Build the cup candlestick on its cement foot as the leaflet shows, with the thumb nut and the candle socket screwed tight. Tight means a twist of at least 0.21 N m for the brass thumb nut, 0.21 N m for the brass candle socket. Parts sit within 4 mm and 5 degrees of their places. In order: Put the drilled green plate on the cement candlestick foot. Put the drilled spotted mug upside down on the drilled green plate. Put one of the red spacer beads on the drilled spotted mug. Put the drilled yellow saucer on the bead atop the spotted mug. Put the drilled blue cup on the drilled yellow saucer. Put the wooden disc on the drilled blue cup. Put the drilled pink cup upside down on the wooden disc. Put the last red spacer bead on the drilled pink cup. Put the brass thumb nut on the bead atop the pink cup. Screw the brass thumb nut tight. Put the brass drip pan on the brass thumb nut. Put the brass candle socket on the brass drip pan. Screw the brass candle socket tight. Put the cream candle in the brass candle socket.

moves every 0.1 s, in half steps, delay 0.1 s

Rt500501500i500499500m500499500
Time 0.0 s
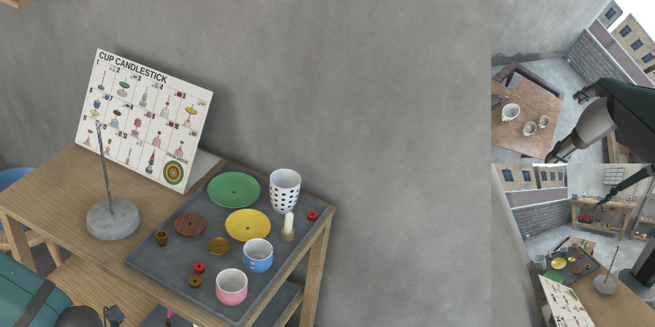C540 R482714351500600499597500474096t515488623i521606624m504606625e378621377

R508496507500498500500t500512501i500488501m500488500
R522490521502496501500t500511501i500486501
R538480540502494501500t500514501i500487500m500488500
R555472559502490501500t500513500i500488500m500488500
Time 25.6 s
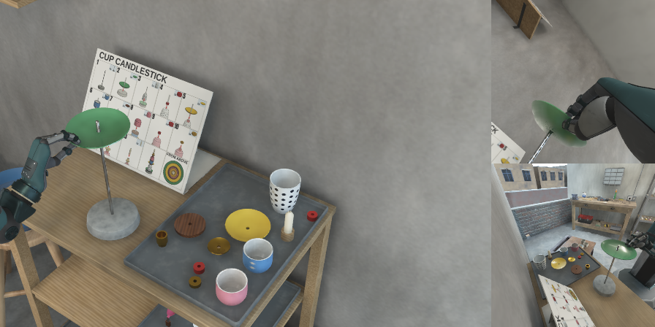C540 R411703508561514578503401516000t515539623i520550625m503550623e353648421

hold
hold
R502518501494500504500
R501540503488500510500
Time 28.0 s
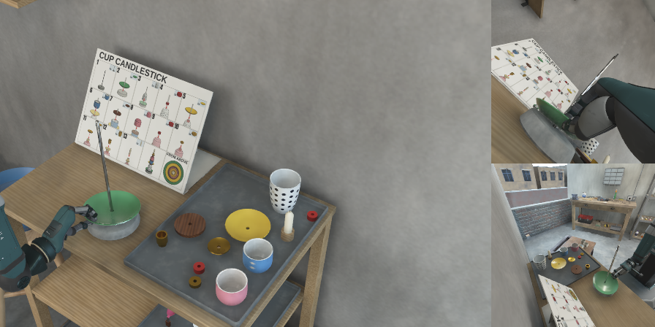C540 R411765509552555566527417548000t514538624i520549624m503549622e370673445

R500506500494500504500
hold
hold
Rt501520492i499484491m502492495
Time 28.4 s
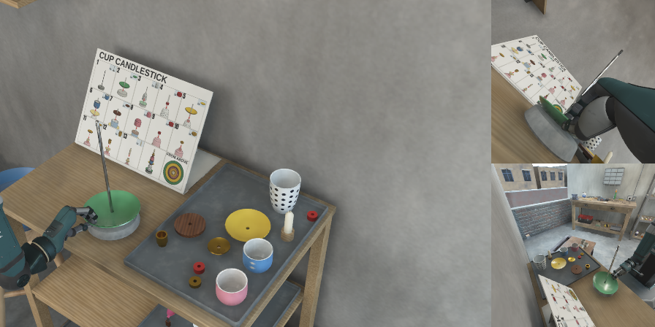C540 R411766509551557564528418550000t514537624i520548624m503548622e370672445

Rt500507498i500494498m501497499
Rt500499500i500501500m499501500
R500500500t500497500i500503500m497503500
Rt500496499i500506500m499505499
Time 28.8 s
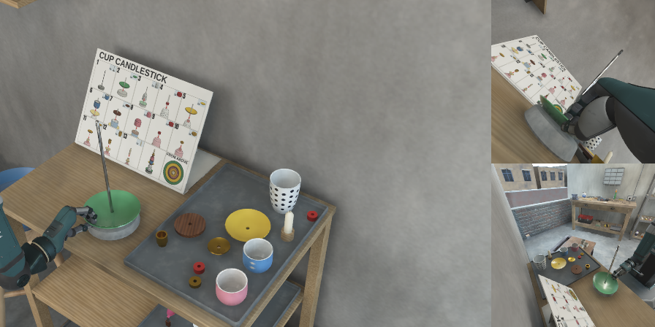C540 R411766509551557564528418550000t515535624i520550625m504549622e370672445

Rt500493500i500513500m499511502
Rt500494500i500511501m500510503
Rt500495501m501508503
Rt500501500
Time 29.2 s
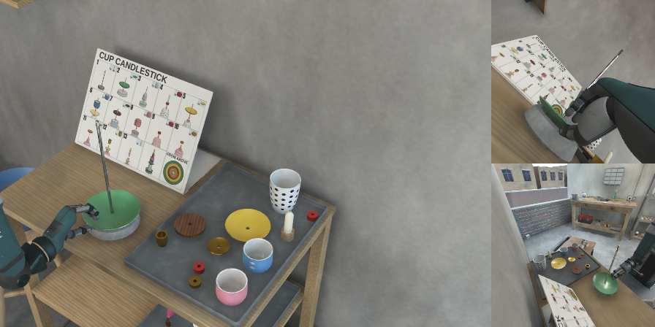C540 R411766509551557564528418550018t515528624i521561625m503560624e370672445

Rt501503500
Rm500501500
hold
Rt500501500
R501500496
R504500482500502500500
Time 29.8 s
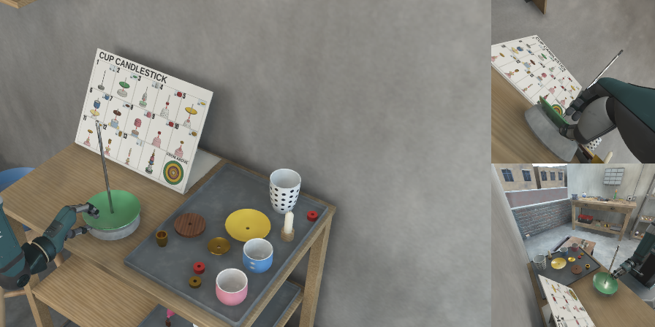C540 R411766508551557564528418550017t515530624i521562625m504563625e370672445

R510496467500506500500
R519484460500508500500
R527470463500510500500
R535452464500510506500
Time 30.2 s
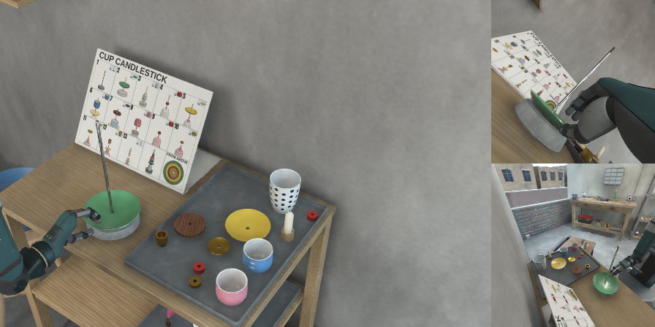C540 R414764502554557562531418549017t515530624i521562625m504563625e371670442

R539438465499512515500
R534434472498510527500
R524438481499510538500
R516440487498510546500
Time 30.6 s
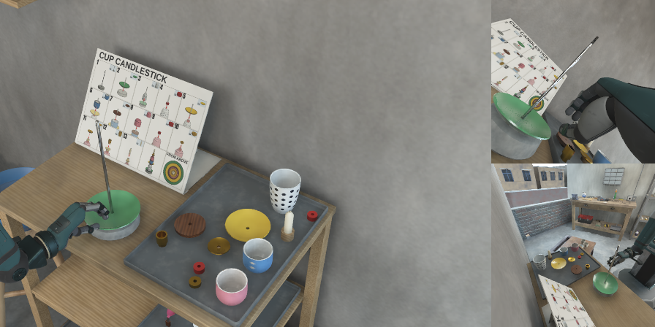C540 R421752496549565557546424547017t515531624i521562625m504563625e367658430

R513440488498512551500
R514440486498514551500
R513444488499516549500
R511450489498516544500
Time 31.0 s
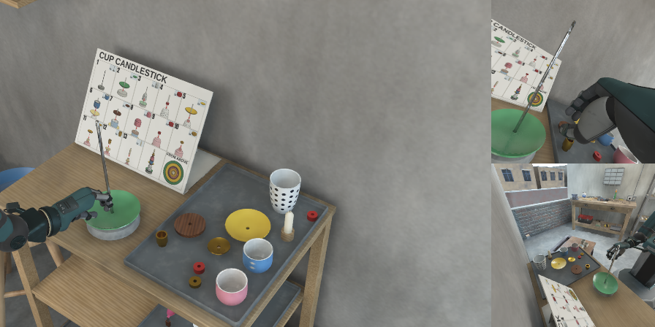C540 R423740493528580553573447542017t515531624i521562625m504563625e354646414

R510458491497514535500
R509468493497510526500
R507480494497508518500
R503490497
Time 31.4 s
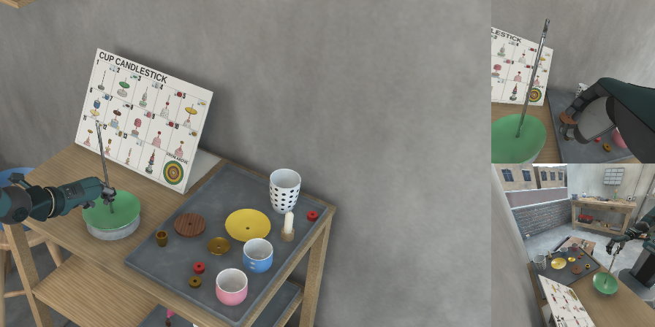C540 R424732492512586550587467535017t515531624i521562625m504563625e347642405

R501496498501502503500
hold
R500500500500500500500
B500500499
B500500493
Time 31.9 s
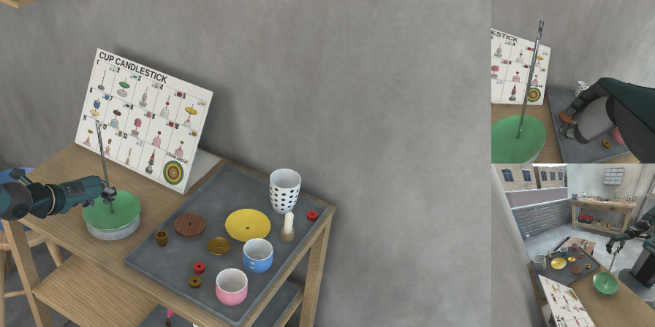C540 R424731491511586550589469534017t515531624i521562625m504563625e346641404

B501500480
R503500499 B502500464
R503502499 B502500451
B503500440
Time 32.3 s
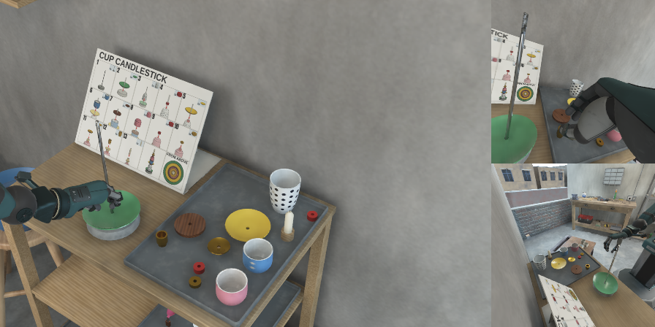C540 R431731486514586549590469529017t515531624i521562625m504563625e348641403

R501500498 B503500432
B504500427
B504500425
R501500498500500500500 B504500426
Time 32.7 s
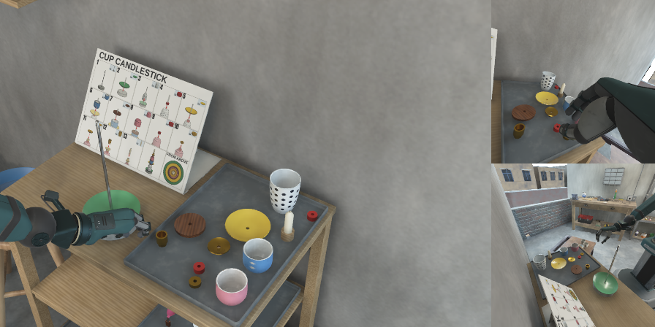C540 R451732464523586546594469511017t515531624i521562625m504563625e353641399

B503500430
B503500438
B502500447
R499500502 B502500460
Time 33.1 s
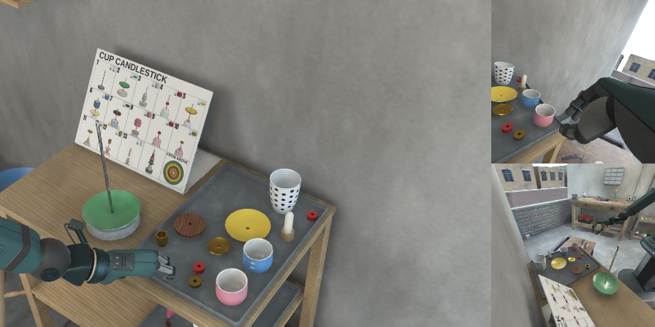C540 R468732434533586539594469490017t515531624i521562625m504563625e358641392

B501500474
B501500488
R499498502 B508500497
B523500501
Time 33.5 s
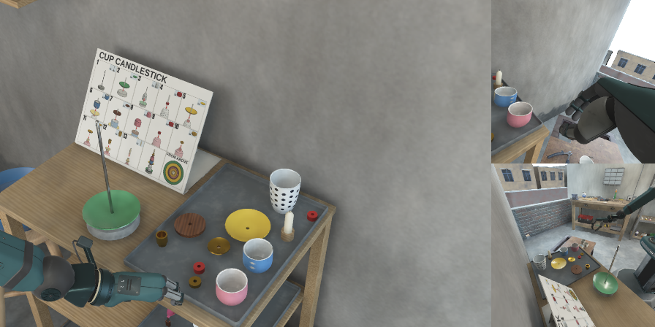C540 R471732424535586537594469483017t515531624i521562625m504563625e359641391

B538500501
B549500501
B553500501
B550500501
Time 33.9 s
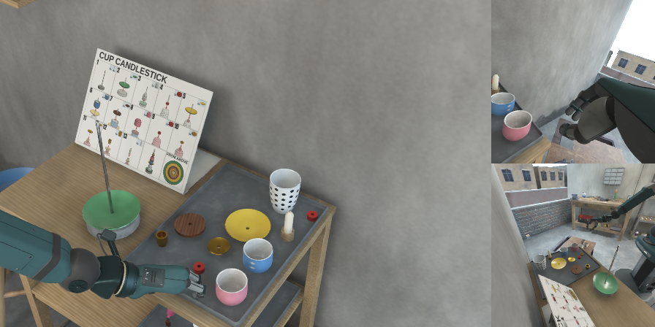C540 R484731430535586537594469484017t515531624i521562625m504563625e372641396

B540500500
R496498499 B525500500
hold
hold
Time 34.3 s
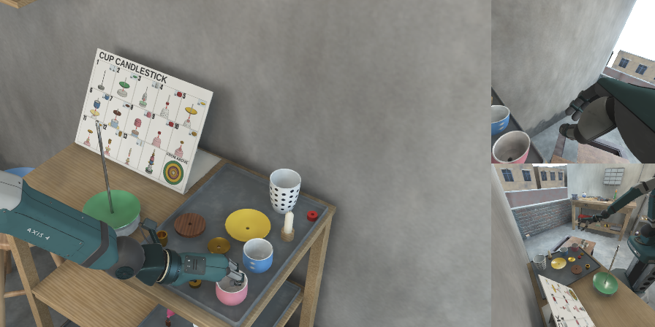C540 R500732437535586537594469484017t515531624i521562625m504563625e388641403

hold
hold
R508504520504500500500t500496500i500504500m500504500
R515508540511498498500t500484500i500516500m500516500
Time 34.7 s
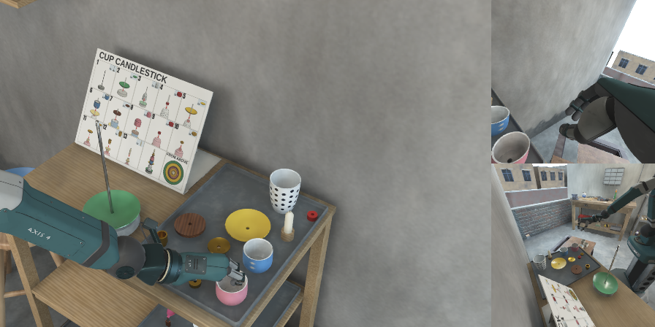C540 R500732437535586537594469484017t515531624i521562625m504563625e388641403

R527514565516498497500t500473500i500527500m500525500
R533516583522496498500t500465500i500534500m500531501
R538518599527496497500t500472499i500528499m500525501
R542520610530496499500t500483498m500519500
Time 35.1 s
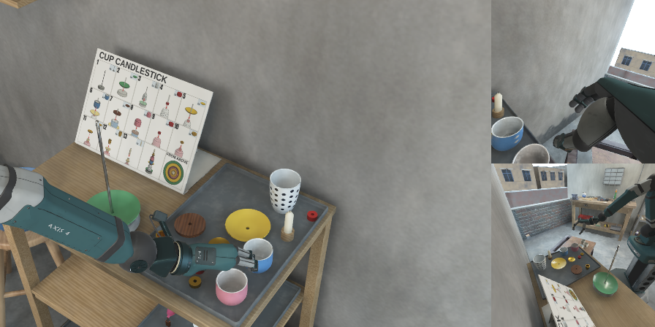C540 R506734453535579549594470482081t515498625i521596626m504592626e399646409

R545522615532496499500
R543520614532498499500
R543520614532498499500m500501499
R543518614532498499500
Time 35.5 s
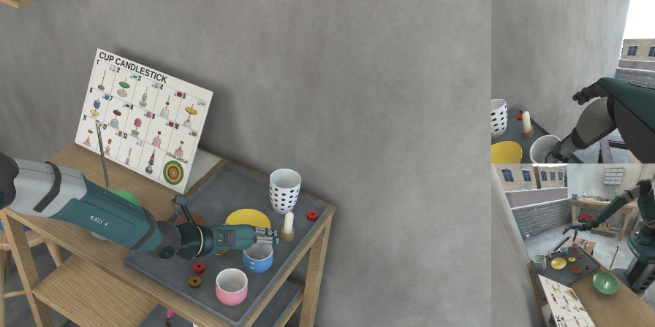C540 R515738477534567566594475477096t515488623i521604625m504606626e413655420

R545518615533498502500
R543518614533498504500
R543518614533498504500
R545518615533498504500
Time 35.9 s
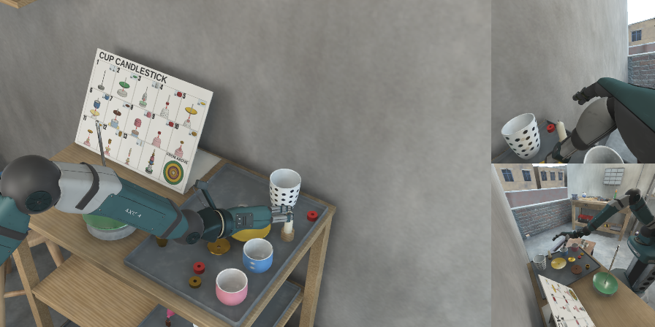C540 R522741499531553579595482475096t515488623i521604625m504606625e421665429

R545518613533498504500
R545518609532498506500
R540516598530498507500
R535514584526498505500
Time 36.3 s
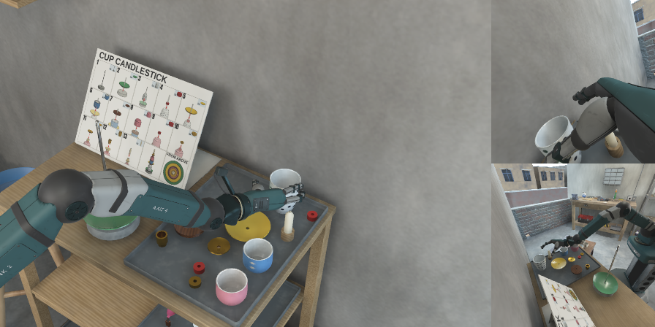C540 R531744524527534590596492474096t515488623i521604625m504606625e429683441

R524508560520498503500
R518506539514500503500
R510502519
hold
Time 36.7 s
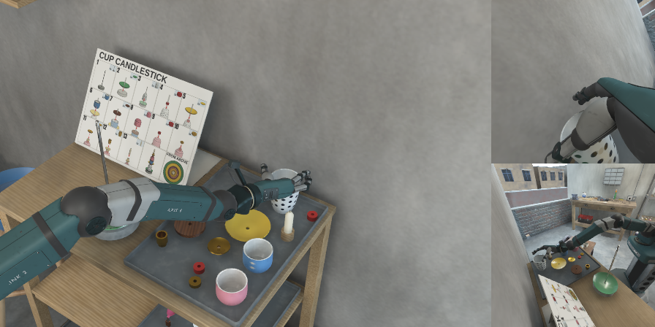C540 R537746539525522594597500474096t515488623i521604625m504606625e433700448

hold
hold
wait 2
R501498498
R503498499
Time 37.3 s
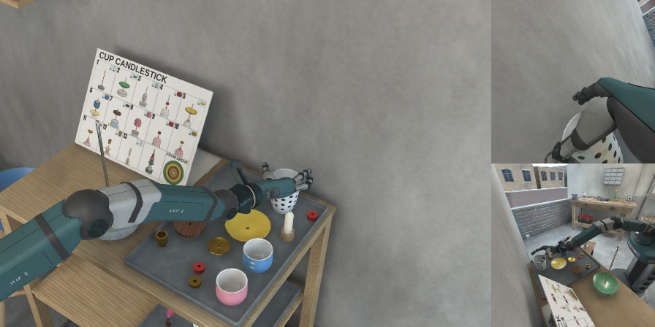C540 R537746539525521594597500474096t515488623i521604625m504606625e433700448

hold
hold
R500500500
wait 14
R498520499
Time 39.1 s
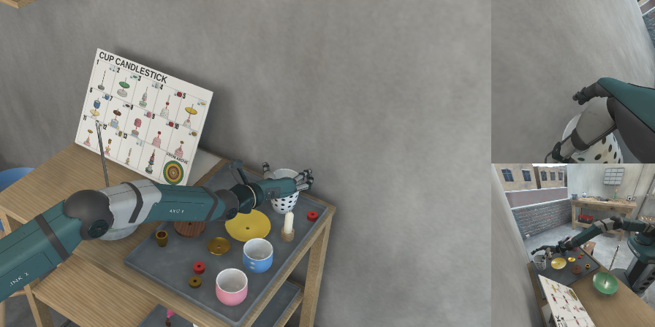C540 R537746539525521594597500474096t515488623i521604625m504606625e433701448

R498542499
R498552499
R500550500
R500550500
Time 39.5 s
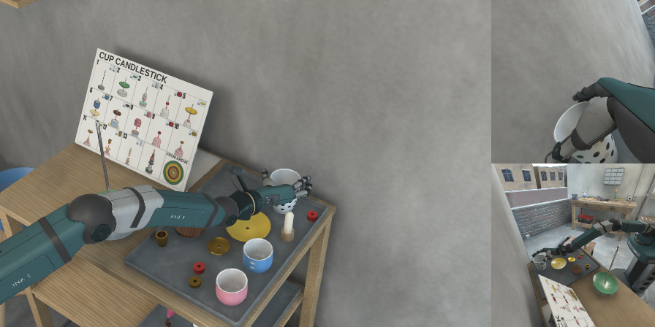C540 R537753539525521594597500474096t515488623i521604625m504606625e434705449

R500550500
R500542500
R499534497
R501520498
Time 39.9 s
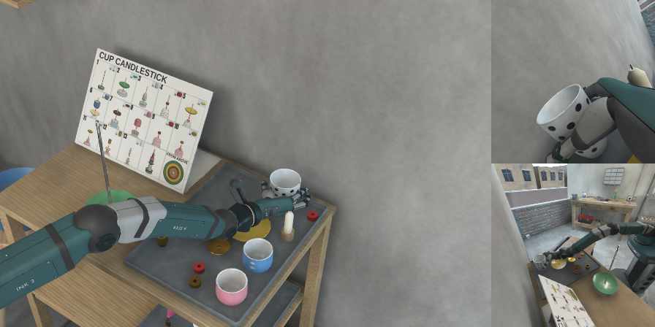C540 R537763539525521594597500474096t515488623i521604625m504606625e435712449

hold
R500500500
Rt500509501i500496500m500495500
hold
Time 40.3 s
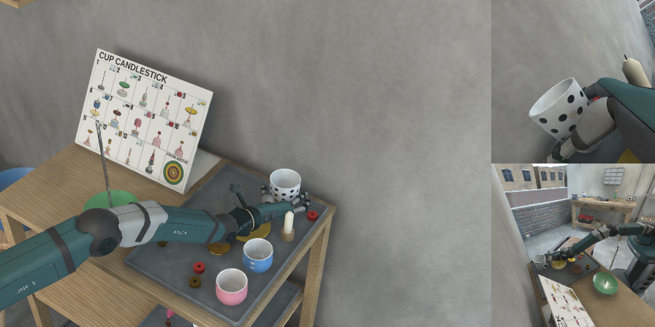C540 R537766539525521594597500474096t515488623i521604625m504606625e435715450

Rt500508501m500495500
Rt500506500i501506498m500495500
Rt500506500m500495500
Rt500505500m500495500
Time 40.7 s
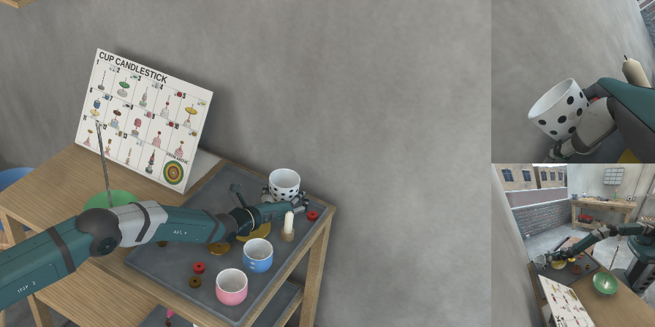C540 R537766539525521594597500474085t515498624i521597627m504600625e435714450

Rt500506500m500495500
Rt500506500i500504499m500495500
Rt500501500m500495500
Rt500499500m500495500
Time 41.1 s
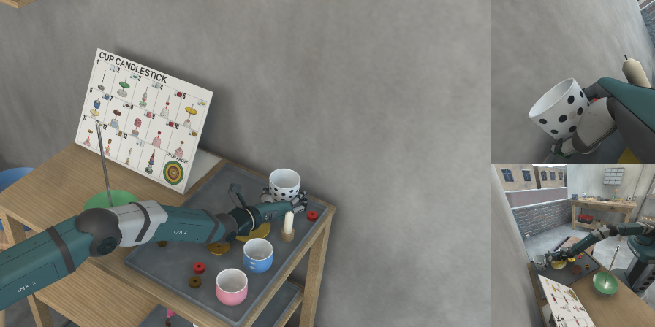C540 R537766539525521594597500474078t515504624i521600626m504593625e435714450

Rm500495500
Rm500495500
Rm500495500
Rm500495500
